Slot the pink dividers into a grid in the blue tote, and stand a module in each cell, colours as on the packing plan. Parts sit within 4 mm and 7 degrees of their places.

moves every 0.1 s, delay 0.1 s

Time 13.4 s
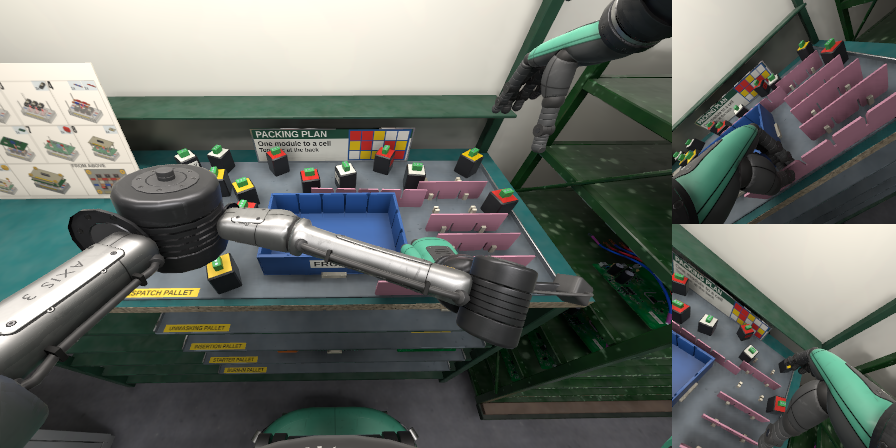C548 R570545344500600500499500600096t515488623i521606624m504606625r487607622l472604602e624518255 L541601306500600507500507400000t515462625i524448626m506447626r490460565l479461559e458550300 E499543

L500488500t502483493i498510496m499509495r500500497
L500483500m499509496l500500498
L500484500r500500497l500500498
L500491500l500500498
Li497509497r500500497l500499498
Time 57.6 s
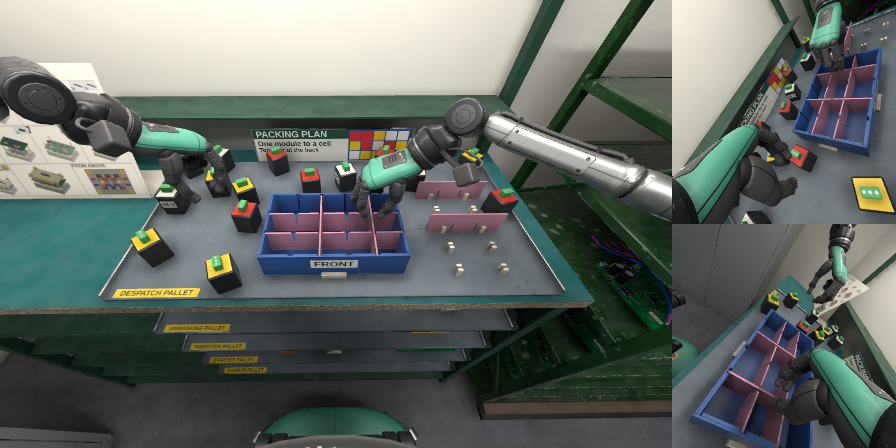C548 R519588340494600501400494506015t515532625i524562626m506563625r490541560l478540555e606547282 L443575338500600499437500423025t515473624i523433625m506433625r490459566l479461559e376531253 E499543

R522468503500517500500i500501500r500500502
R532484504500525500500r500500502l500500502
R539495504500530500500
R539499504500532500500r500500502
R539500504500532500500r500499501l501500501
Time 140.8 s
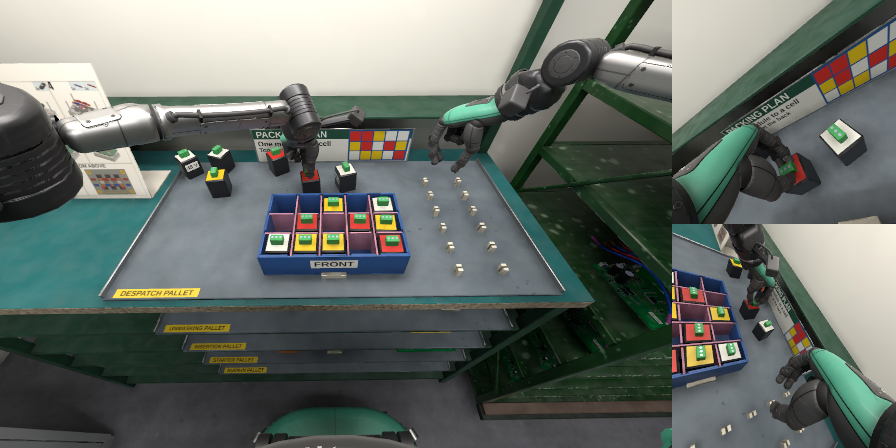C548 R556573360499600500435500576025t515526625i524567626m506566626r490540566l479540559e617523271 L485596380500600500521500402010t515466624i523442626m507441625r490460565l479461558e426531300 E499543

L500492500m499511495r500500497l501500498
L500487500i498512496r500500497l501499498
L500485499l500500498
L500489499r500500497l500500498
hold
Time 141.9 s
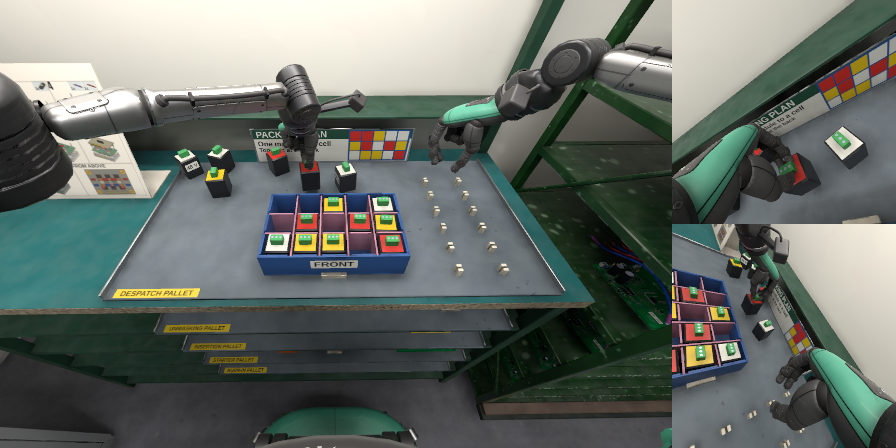C548 R556574360499600500435500576025t515526625i524567626m506566626r490540566l479540559e617523271 L485588380500600500521500402009t515466624i524442626m506442625r490458557l479459552e426528300 E499543

L500457492500501500500e494481496
L501459479500504500500e485480492
L502471463500507500500e475485488
L502483454500509500500e471490486
L503494451500510500500e472496486
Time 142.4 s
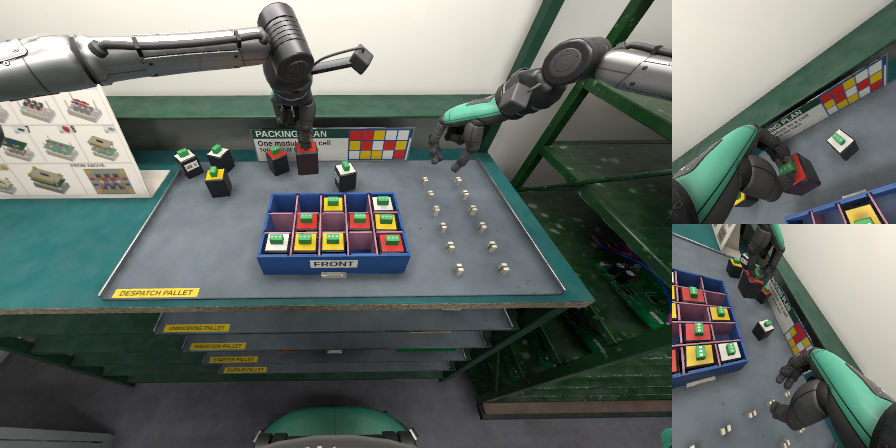C549 R556573360499600500435500576025t515526625i524567626m506566626r490540566l479540559e617523271 L486570369501600501514501401009t515466624i524442626m506442625r490458556l478459552e419518296 E499543

L502507457500508500500e478501489
L502514468500507500500e484504492
L501519482e490507496
L501517493e498506500
L500512498e500504501
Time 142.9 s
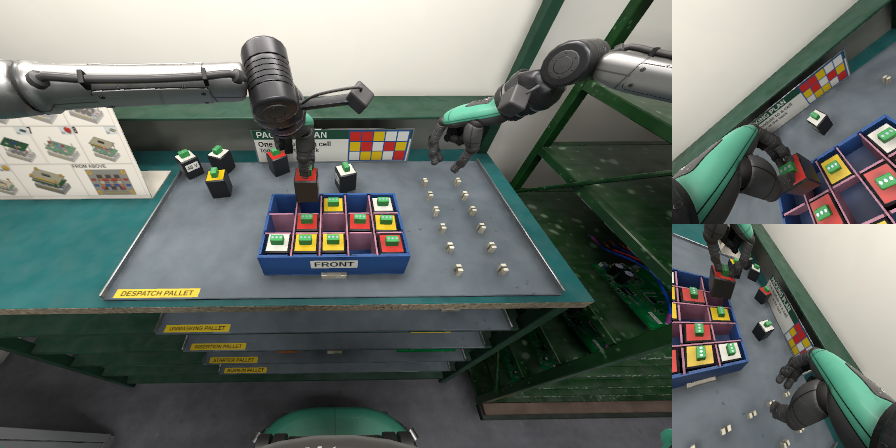C548 R556574360499600500435500576025t515526625i524567626m506566626r490540566l479540559e617523271 L487575353501600502502502400009t515466624i524442626m506442625r490458556l478459552e409519291 E499543

hold
hold
L500498500
hold
hold
hold
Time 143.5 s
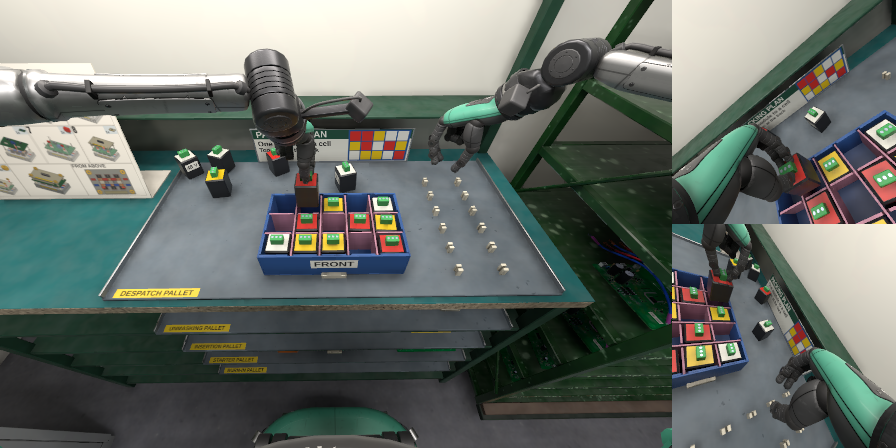C548 R556573360499600500435500576025t515526625i524567626m506566626r490540566l479540559e617523271 L487577353501600501503501400009t515466624i524442626m506442625r490458556l478459552e409520292 E499543

L500503500499500499500
L500508500
L500511500
L500513500
L499518499
L499522499
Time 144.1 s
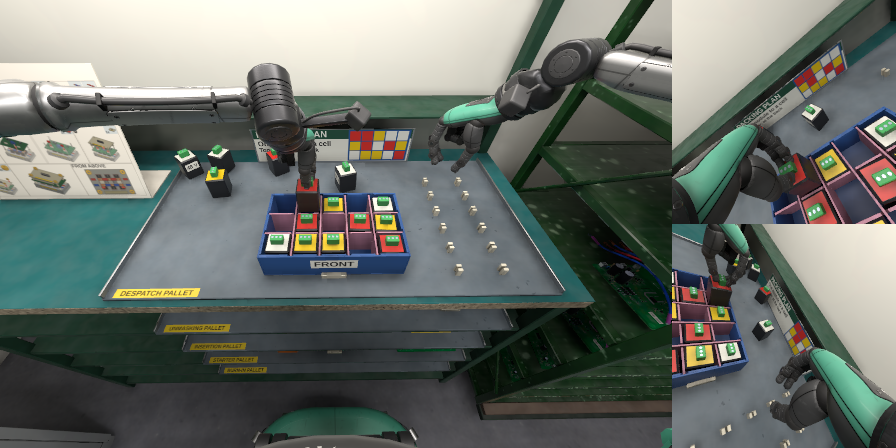C548 R556573360499600500435500576025t515526625i524567626m506566626r490540566l479540559e617523271 L487582353501600500502500400009t515466624i524442626m506442625r490458556l478459552e409522292 E499543

L500522499
L500520499e500506501
L500516499e501504501
L500510499e501504501
L500505499e500502500
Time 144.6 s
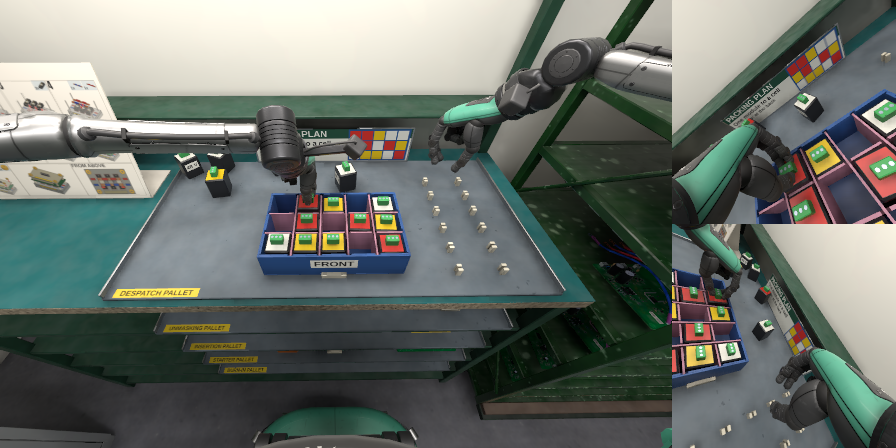C549 R556573360499600500435500576025t515526625i524567626m506566626r490540566l479540559e617523271 L487592352502600500502500400009t515466624i524442626m506442625r490458556l478459552e409526293 E499543

hold
hold
hold
Lt502483495i498509497m500508497r500499499l500499499
L500498500t501494498i499503499m500503499r500499500l500499500
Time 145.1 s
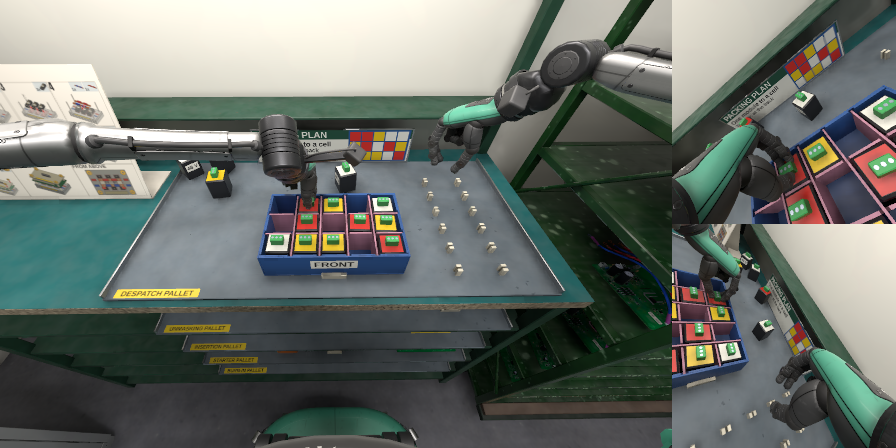C548 R556574360499600500435500576025t515526625i524567626m506566626r490540566l479540559e617523271 L487594352501600500503500400009t515466624i524442626m506442625r490458556l478459552e409527293 E499543

L500497500t500501500i500499500m500499500r500501500l500500501
L500496500t500501500i500499500r500501500l500501501
L500492500t500501500i500498500m500498500
L500485500t500502500i500498500m500498500
L500475500500501500500t500505500i500493500m500494500r500500501l501500501
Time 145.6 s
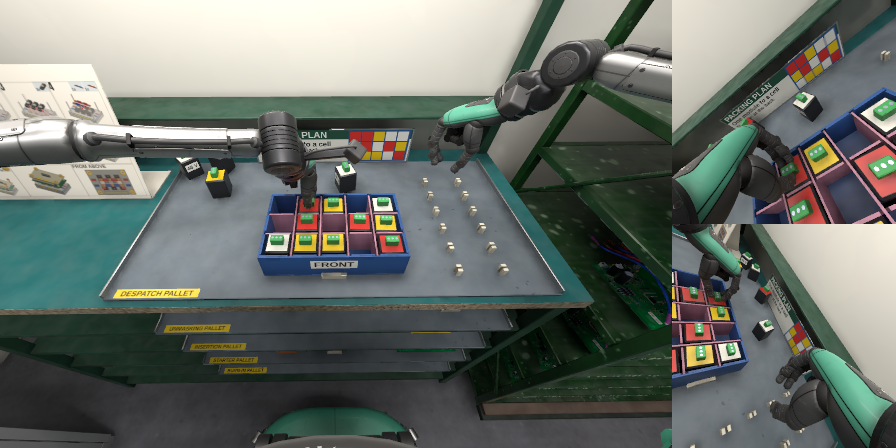C548 R556574360499600500435500576025t515526625i524567626m506566626r490540566l479540559e617523271 L487593352502600500503500400013t515468625i524440626m506440626r490459556l478459552e409527293 E499543

L502469502500504500500m500494500r500500504l501501504
L508473513500515502500r500501504l501501503
L515482524500526503500r500501506l501503504e509492504
L520492529500532504500l501502503
L521498531501534504500r500500504
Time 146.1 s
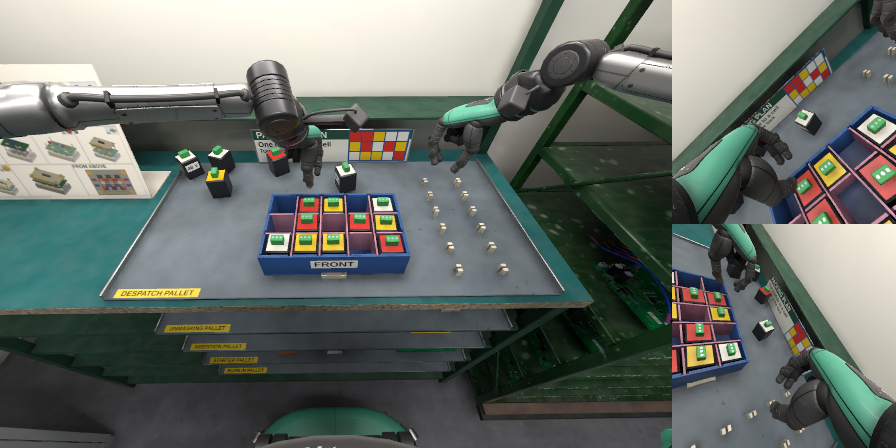C548 R556574360499600500435500576025t515526625i524567626m506566626r490540566l479540559e617523271 L490580358499600500482500402024t515473625i524434626m507434626r490460561l479460555e410522293 E499543

L520501531502535504500r500500502l500500502
L520500530502535503500r500500502
L520500530503535503500r500500502
L520500531503534503500l500499501
L519502529503532502500
